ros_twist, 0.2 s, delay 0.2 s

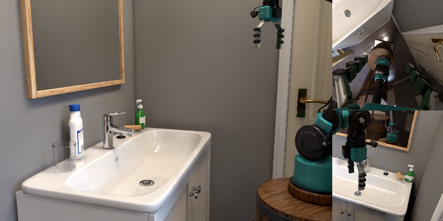R 483 -40 1275, 0 0 -100, 0 -100 0, 107. Camera -488 934 1228, 88 -45 -16, -45 -89 0

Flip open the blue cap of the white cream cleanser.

twist: {linear: {x: 0.072, y: 0.220, z: -0.053}, angular: {x: 0.02, y: -0.05, z: 0.25}}
gripper: {position: 0.054}
